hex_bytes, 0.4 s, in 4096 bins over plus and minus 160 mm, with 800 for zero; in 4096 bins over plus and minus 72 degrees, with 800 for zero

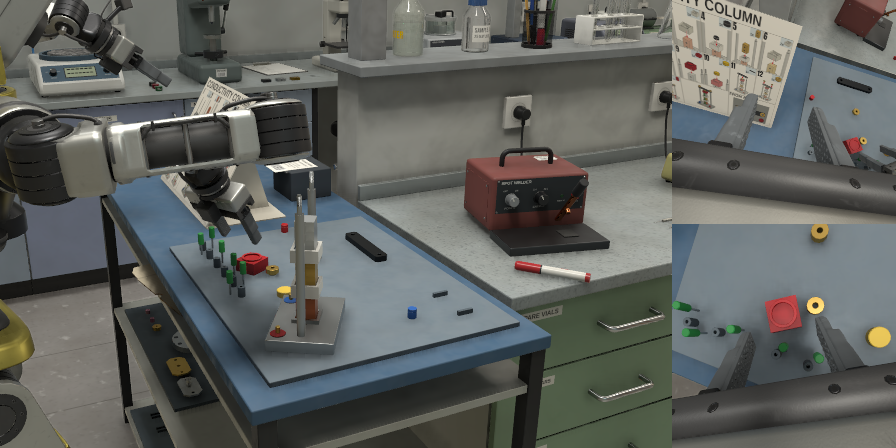R -178 510 1343, 29 86 42, 83 0 -56, 65. L -359 264 1582, 68 62 40, 51 1 -86, 54. Base. Camera 607, 0 34 94, 100 0 0

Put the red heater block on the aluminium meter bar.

7ED7DF87F80981280169D800800800800800800819800800800
